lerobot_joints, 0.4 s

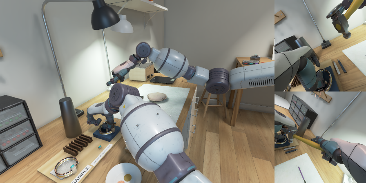R joints 103 13 -31 63 41 -74 -7, 1044 -92 138, 14 1 -99, 86 49 13, 0, tips 83 119 97, 32 54 71, 7 54 66. L joints 94 25 -44 79 24 -69 43, 1016 148 36, 22 -6 -97, -97 -11 -21, 9, tips 24 -37 133, 26 -79 135, 9 -54 92. Torso joints 271. Base. Camera 601 559 426, 42 -82 -38, -90 -44 -6
{"right_j1.pos": 103.0, "right_j2.pos": 13.4, "right_j3.pos": -31.2, "right_j4.pos": 62.7, "right_j5.pos": 40.9, "right_j6.pos": -73.8, "right_j7.pos": -7.3, "right_grip.pos": 0, "right_thumb_x.pos": 82.6, "right_thumb_y.pos": 119.1, "right_thumb_z.pos": 97.4, "right_index_x.pos": 32.5, "right_index_y.pos": 53.8, "right_index_z.pos": 70.8, "right_middle_x.pos": 7.4, "right_middle_y.pos": 54.0, "right_middle_z.pos": 66.0, "left_j1.pos": 93.8, "left_j2.pos": 24.6, "left_j3.pos": -44.5, "left_j4.pos": 78.5, "left_j5.pos": 23.5, "left_j6.pos": -69.1, "left_j7.pos": 43.3, "left_grip.pos": 8, "left_thumb_x.pos": 23.6, "left_thumb_y.pos": -36.8, "left_thumb_z.pos": 133.0, "left_index_x.pos": 26.0, "left_index_y.pos": -78.9, "left_index_z.pos": 135.4, "left_middle_x.pos": 8.7, "left_middle_y.pos": -54.3, "left_middle_z.pos": 92.1, "t1.pos": 270.7, "forward.pos": 0.0, "left.pos": 0.0, "turn_left.pos": 0.0}

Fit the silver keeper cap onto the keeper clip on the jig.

{"right_j1.pos": 103.1, "right_j2.pos": 13.4, "right_j3.pos": -31.1, "right_j4.pos": 62.7, "right_j5.pos": 41.1, "right_j6.pos": -73.9, "right_j7.pos": -7.2, "right_grip.pos": 0, "right_thumb_x.pos": 84.0, "right_thumb_y.pos": 117.8, "right_thumb_z.pos": 98.0, "right_index_x.pos": 32.9, "right_index_y.pos": 55.6, "right_index_z.pos": 69.6, "right_middle_x.pos": 7.0, "right_middle_y.pos": 56.1, "right_middle_z.pos": 66.1, "left_j1.pos": 95.3, "left_j2.pos": 24.9, "left_j3.pos": -43.8, "left_j4.pos": 79.6, "left_j5.pos": 24.6, "left_j6.pos": -71.5, "left_j7.pos": 42.5, "left_grip.pos": 8, "left_thumb_x.pos": 23.7, "left_thumb_y.pos": -36.8, "left_thumb_z.pos": 133.1, "left_index_x.pos": 25.3, "left_index_y.pos": -79.5, "left_index_z.pos": 134.7, "left_middle_x.pos": 8.7, "left_middle_y.pos": -54.7, "left_middle_z.pos": 92.9, "t1.pos": 270.8, "forward.pos": 0.0, "left.pos": -0.1, "turn_left.pos": 0.0}
